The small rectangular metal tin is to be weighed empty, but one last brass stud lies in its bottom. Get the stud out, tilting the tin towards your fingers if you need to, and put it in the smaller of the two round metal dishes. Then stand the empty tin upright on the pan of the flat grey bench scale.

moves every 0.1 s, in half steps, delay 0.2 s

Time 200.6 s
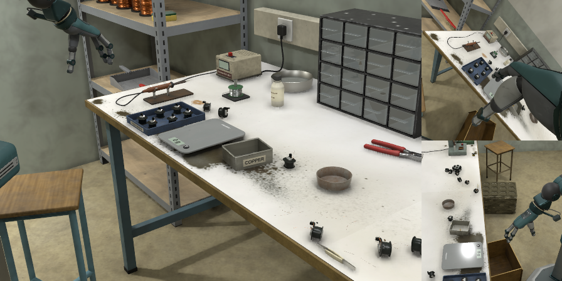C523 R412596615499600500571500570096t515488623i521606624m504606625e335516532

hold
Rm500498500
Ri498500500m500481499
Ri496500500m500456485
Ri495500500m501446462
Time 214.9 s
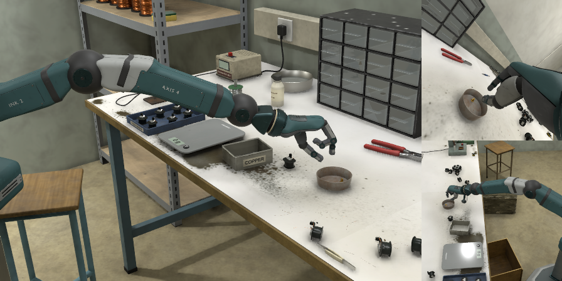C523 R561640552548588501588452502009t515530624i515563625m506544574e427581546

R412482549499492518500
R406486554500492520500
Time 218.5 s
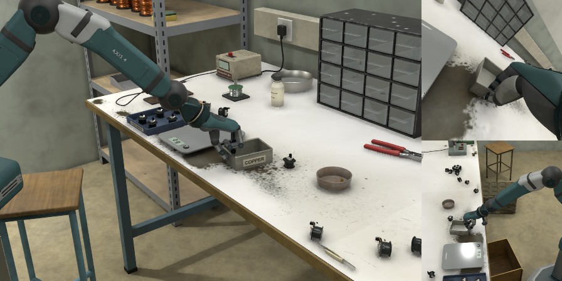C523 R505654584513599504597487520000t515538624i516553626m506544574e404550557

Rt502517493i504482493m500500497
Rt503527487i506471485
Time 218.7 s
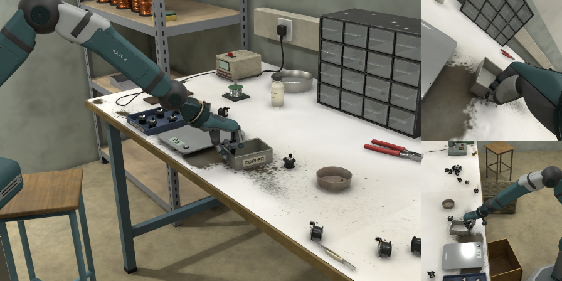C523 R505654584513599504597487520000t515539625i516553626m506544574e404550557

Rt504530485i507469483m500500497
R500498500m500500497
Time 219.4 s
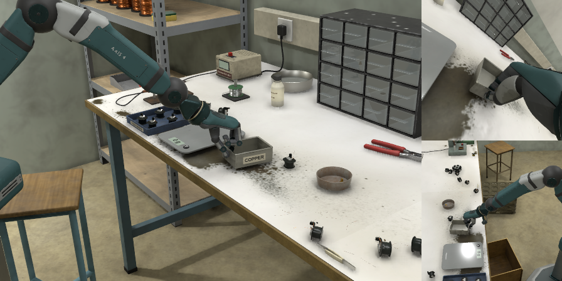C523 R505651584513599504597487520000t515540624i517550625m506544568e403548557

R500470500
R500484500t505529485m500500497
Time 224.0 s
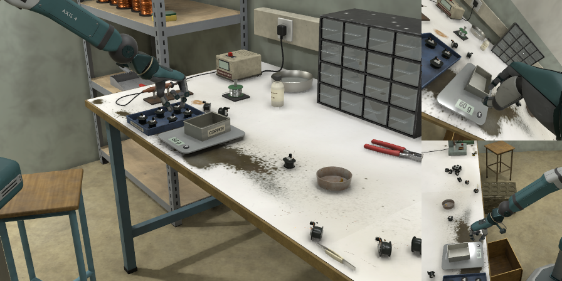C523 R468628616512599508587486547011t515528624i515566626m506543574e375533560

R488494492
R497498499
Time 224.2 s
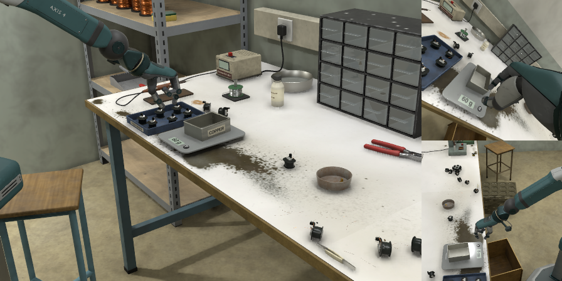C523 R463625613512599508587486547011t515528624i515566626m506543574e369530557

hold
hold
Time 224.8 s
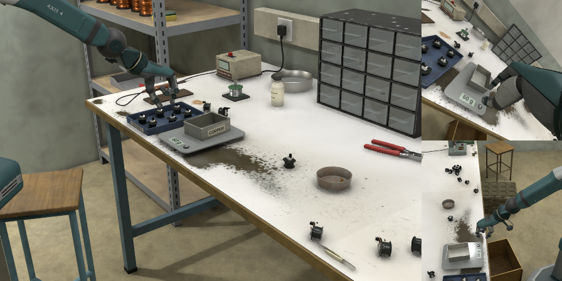C523 R462625613511599507587487547011t515528624i515566626m506543574e368530556

hold
hold
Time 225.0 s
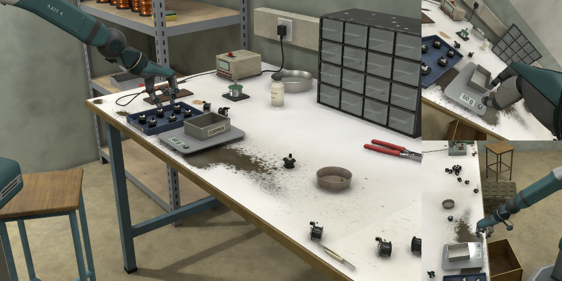C523 R462625613511599507587487547011t515528624i515566626m506543574e368530556

done
